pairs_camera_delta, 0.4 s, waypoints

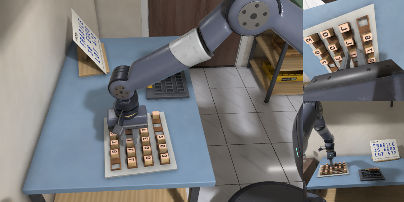R -67 120 861, 1 74 67, -99 10 -9, 21. Camera 698, -1 -75 -67

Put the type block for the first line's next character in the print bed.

position x=+0 y=-21 z=-18 rotation rx=+0.2 ry=+0.2 rz=-0.3 grip=-10
